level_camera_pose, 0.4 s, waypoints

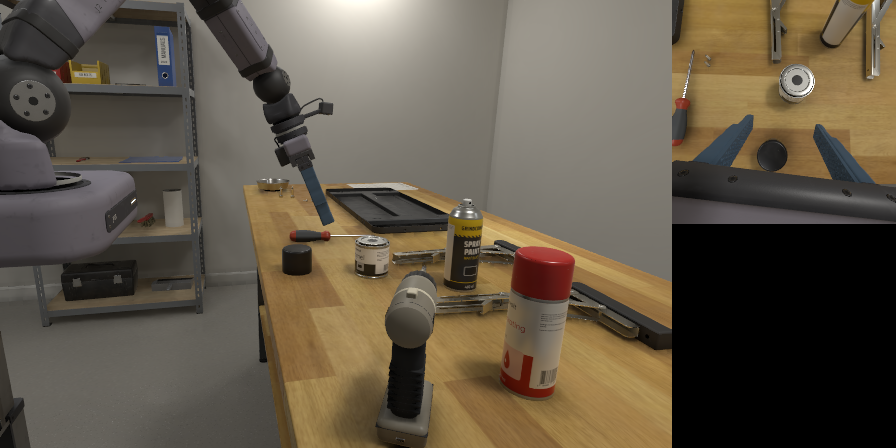R -21 195 877, 38 92 5, 12 0 -99, 96. Camera 327, 0 24 97, 100 -2 0
R495549469538592505512500401096

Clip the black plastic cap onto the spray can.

R483556470546589508518500402096
